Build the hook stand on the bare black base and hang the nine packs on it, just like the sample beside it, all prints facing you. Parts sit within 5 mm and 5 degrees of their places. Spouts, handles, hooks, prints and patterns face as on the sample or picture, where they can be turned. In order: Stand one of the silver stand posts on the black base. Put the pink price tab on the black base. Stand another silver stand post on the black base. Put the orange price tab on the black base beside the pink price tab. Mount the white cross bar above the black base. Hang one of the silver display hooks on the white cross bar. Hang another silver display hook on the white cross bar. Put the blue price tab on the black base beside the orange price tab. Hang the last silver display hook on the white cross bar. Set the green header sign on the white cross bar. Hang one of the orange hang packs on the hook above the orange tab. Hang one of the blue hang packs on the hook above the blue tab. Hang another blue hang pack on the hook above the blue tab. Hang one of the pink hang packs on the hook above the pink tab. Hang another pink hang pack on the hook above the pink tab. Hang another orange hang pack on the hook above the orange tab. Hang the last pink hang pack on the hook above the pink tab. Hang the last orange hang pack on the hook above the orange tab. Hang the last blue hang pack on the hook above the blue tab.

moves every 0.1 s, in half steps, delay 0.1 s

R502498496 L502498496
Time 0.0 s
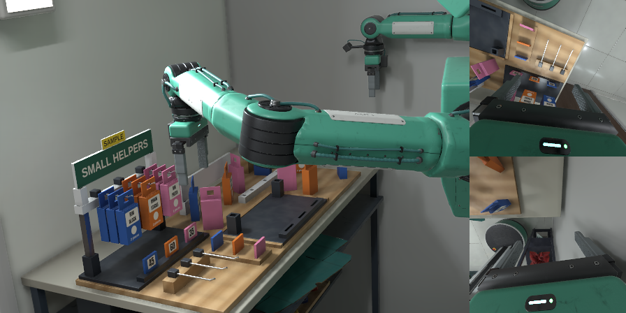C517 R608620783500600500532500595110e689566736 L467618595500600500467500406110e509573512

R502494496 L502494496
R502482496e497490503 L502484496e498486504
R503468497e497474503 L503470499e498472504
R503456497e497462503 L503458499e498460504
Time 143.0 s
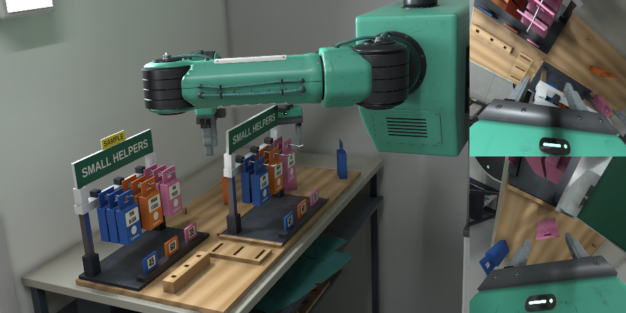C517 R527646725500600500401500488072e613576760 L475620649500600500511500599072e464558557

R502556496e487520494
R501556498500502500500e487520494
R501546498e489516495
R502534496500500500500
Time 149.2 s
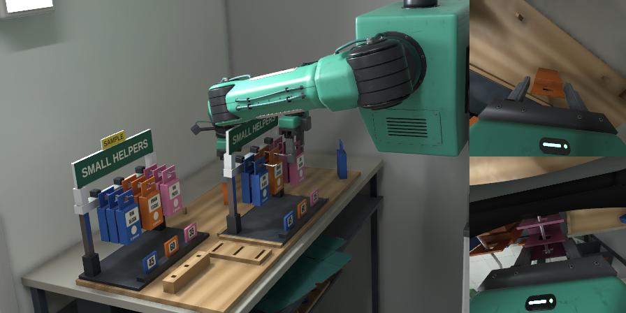C517 R532640686498600501547500588055e595589754 L482660709493600501511500599072e492582618

Re485442511
Re484430513
R500498496e483430510
Re479430504
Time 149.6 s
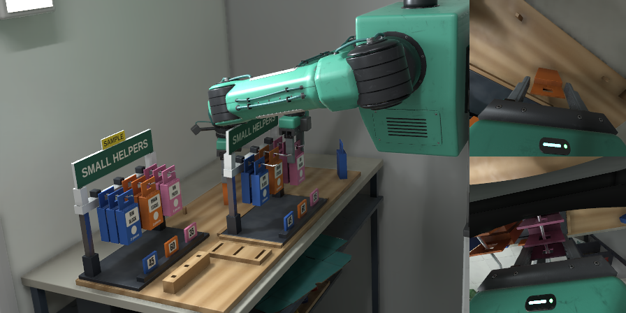C517 R532641686498600502547499588055e593579756 L482660710493600501511500599072e492582618

Re478426501
R499496497e476428496
Re476428494 Le506504502
Re476426490 Le505494504
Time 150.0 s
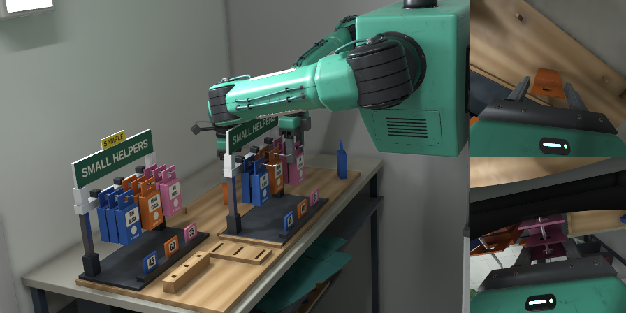C517 R532641686498600502546499589055e587559756 L482660710493600501511500599072e492582618

R500496496e475424487
Re473424482
Re471424477
R500496496499500502500e470424470
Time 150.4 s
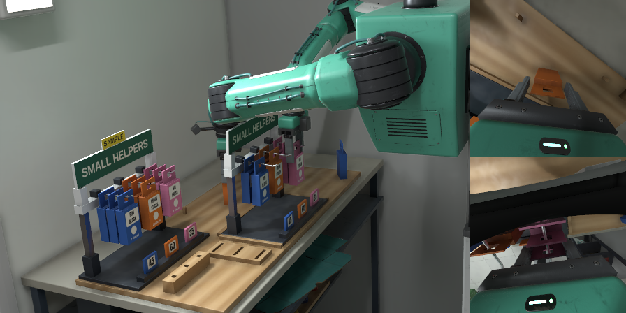C517 R532641686498600502546499589055e582547753 L482660710493600501511500599072e492581618

Re471424466
Re469428461
Re478452471
hold
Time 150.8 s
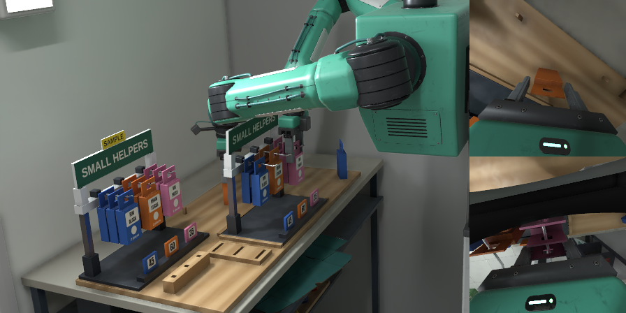C517 R532641686498600501546500589055e576530746 L482660710493600501511500599072e492581618

hold
hold
R502498496500500500517 L502498496499500502482
hold
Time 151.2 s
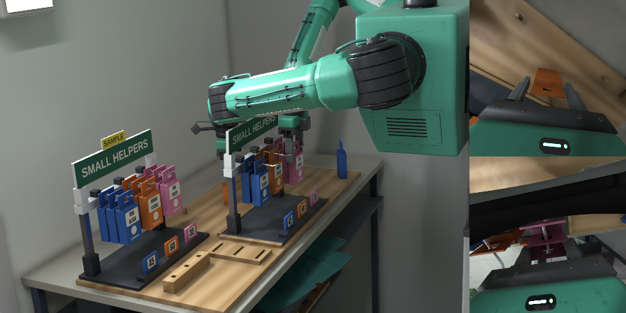C517 R532640686498600501546500589055e575528744 L482660710493600501511500599069e492581619

hold
L500496496502500501497
R501500498
hold
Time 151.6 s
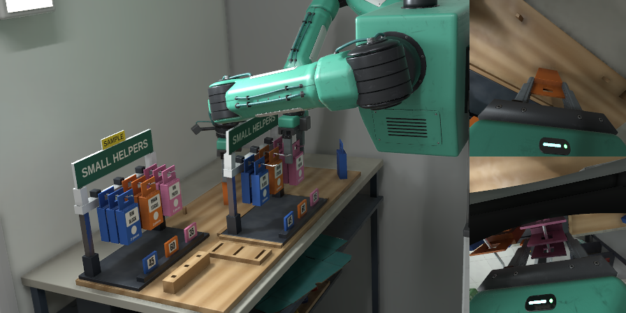C517 R532640686498600501546500589072e575528744 L482660709492600501511500599055e492581618

R501492498 L503490497500500500496
R502478496e516512513 L503472497500500500508
R502466496e527520523 L503446497
R503460497e528518521 L507420499
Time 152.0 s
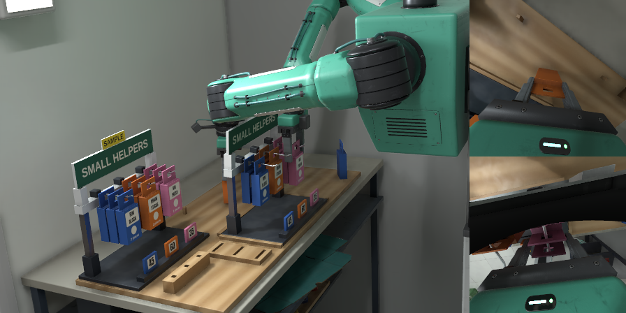C517 R532638686498600501546500589072e579529747 L482657709492600501511500599055e490578618

R504458500e529516519 L511404500
R507460503e533522520 L517396501
R511466509501498498500e534520521 L525394502499502497500
R518476519501496498500 L531394504499506497500
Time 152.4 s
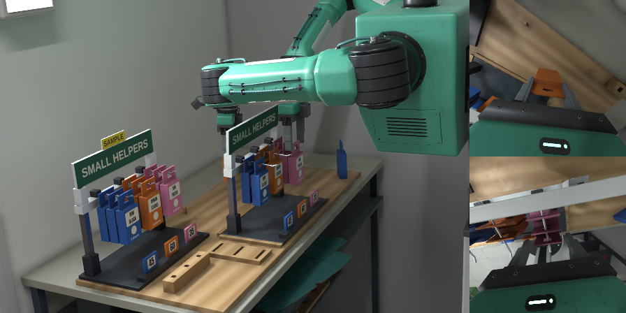C517 R532630686498600501547500588072e584532750 L484639710492600501511500599055e488569617

R526484531501494498500 L536396507500508500500
R538486544502490496500 L543400507500508500500
R546490555500486496500e582528531 L549402508500508500500e519448517
R549496563500484496500e591540531 L554404510500508500500e520448519
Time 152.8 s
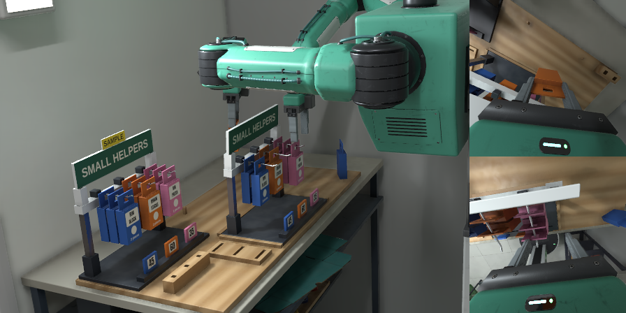C517 R539626695500600502541498591072e600535757 L493615712493600501517500599055e489555619

R548504566500484496500 L559408510500506500500e525452524
R546510565501484494500e584538518 L563410510500508500500e527456523
R545516563501484494500e581546515 L566414504500508500500e529456519
R542522564501484494500 L573420497500508500500
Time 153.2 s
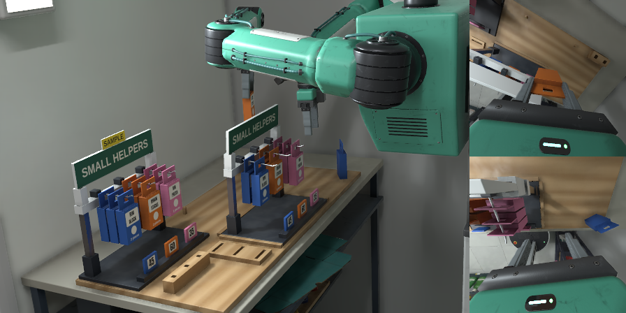C517 R548627708503600501531498595072e615541760 L504597715492600502521500598055e492547622

R540526563500484496500 L579434484500508500500
R541532561500484496500e563540501 L583452468500508500500
R539534562501484494500e556540500 L582476450501506498500
R539534562501484494500e554530497 L576504435499506497500
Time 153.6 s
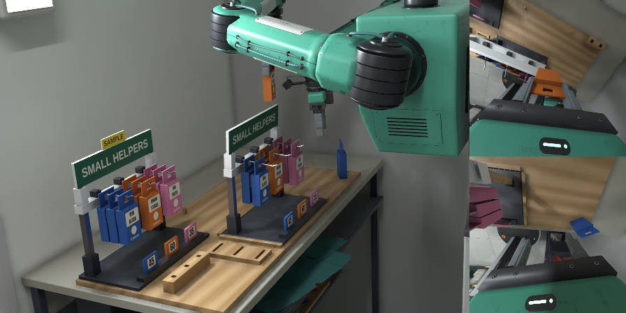C517 R557634724508600501517498598072e635551762 L522583711492600502528500596055e495538622

R539532562500484496500 L565528424498508499500e475512476
R537528561500486496500e546526494 L557544418498508499500
R536522559500486496500e544524493 L549552417500508500500
R536522553500488496500e534516493 L540564417499508497500
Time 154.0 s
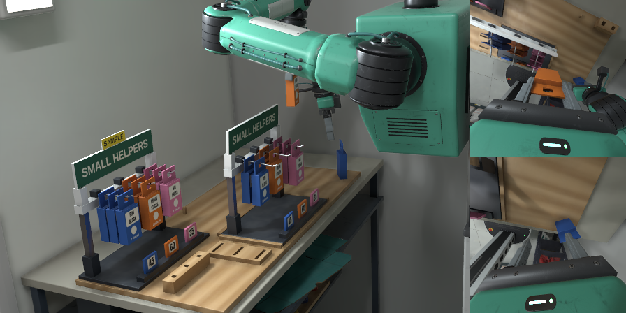C517 R564640736511599501507498600072e643555760 L535587698493600503532500595055e490539617

R529518543499490497500 L530570419498508499500
R523512534501494498500 L522574423498508499500
R517508522501496498500 L512582427500508500500
R507502509 L501586431500508500500
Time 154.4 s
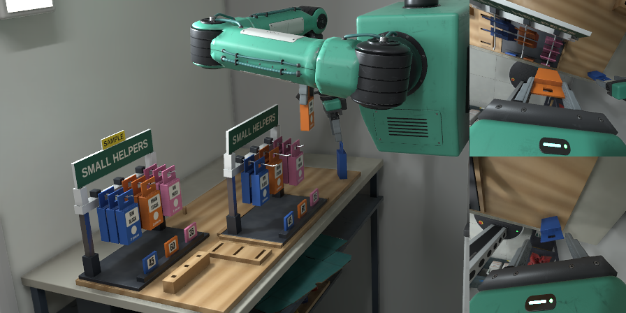C517 R571645747513599501499499600072e651558759 L542604679493600503539500592055e482550609

L488586436500508500500
L476588444500506500500
L468586454498506499500
L462582462498508499500e479538458
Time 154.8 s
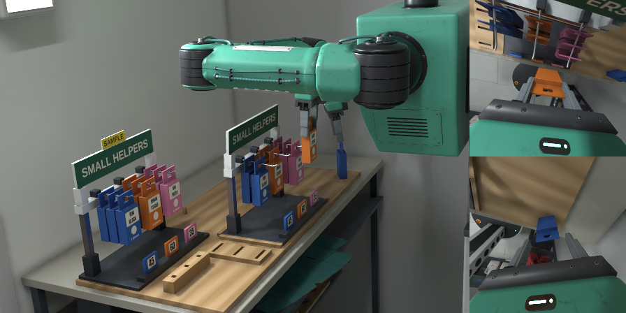C517 R571645748514599501499499600072e651558759 L539624667493600503544500590055e475561600

L464568472500506500500
L472548479502504501500
L481530488
L492512494500502500500
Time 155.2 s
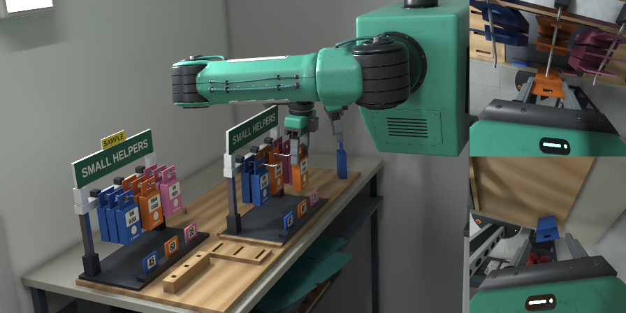C517 R571645748514599501499499600072e651558759 L532637662494600503548500588055e472566593

hold
hold
hold
R504516495500498500500 L488496503
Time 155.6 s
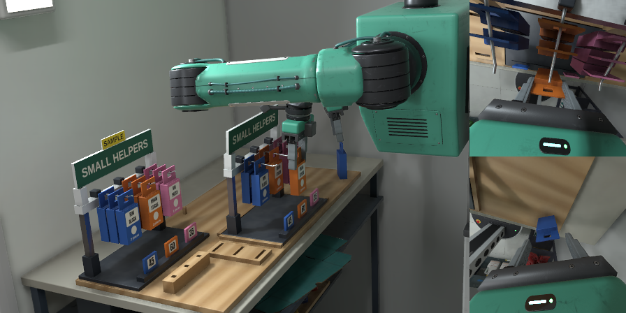C517 R571645748514599501499499600072e651558759 L531638662494600503548500588055e472566593

R509538495500496500500 L474494510500498500500
R510552498500496500500 L468498514
R510552498 L470504515
R508544497 L476508511
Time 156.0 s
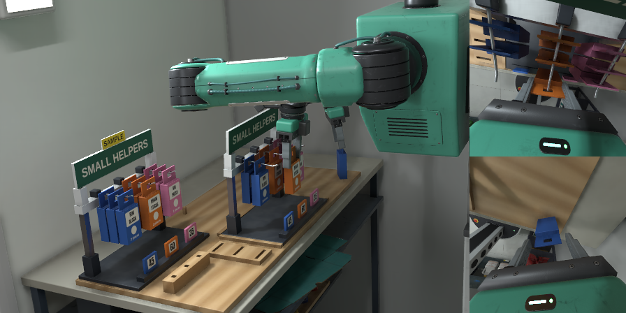C517 R572652748514599501497499600072e649559759 L527638664494600503547500588055e472566592

R506532496 L480506507
R503516497 L488502502
hold
hold
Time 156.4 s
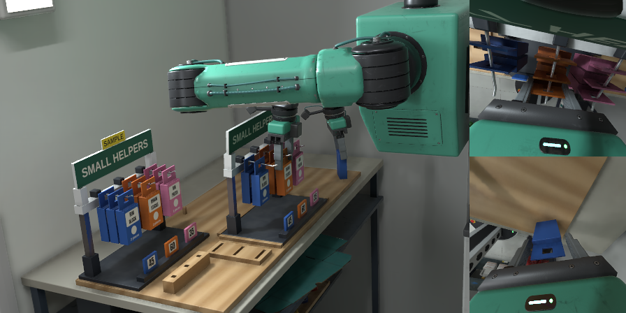C517 R573660748514599501496499600072e647561760 L522640666494600503547500588055e472566591

hold
R501496498500500500482 L501498498503500499517
L501498498
R502498496 L502498496500500500500
R502498496500500500497
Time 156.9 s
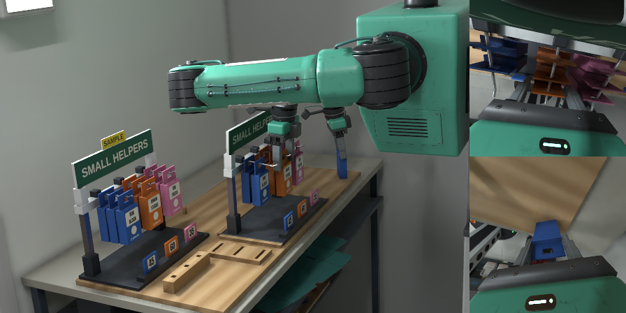C517 R573660748514599501496499600056e647561760 L522640667494600504547499588072e471567590

hold
hold
R499492493500500500496 L501490498
R497480488500500500508 L502476496
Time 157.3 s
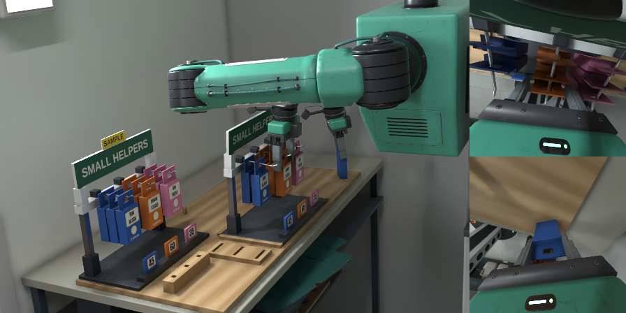C517 R573660747514599501496500600055e648561759 L522639666494600503547500588072e471567591

R489470469 L504464495
R478466445 L504456495
R468464423 L504454491
R458464410 L502456481
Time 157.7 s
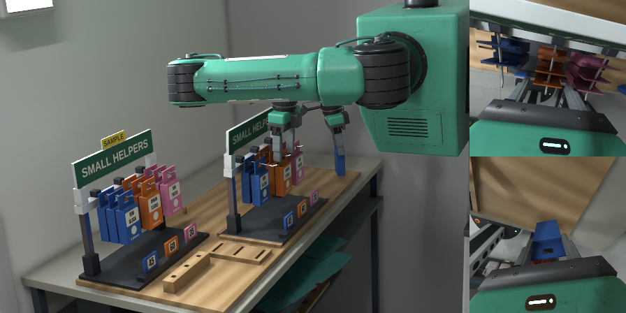C517 R570654739513599501496499600055e646560760 L523631666494600504547500588072e471563590

R457462403500504500500 L499462462
R456462399500508500500 L497468442499500497500
R457464397500512500500 L493478425e479482437
R458466399498516499500 L485484413
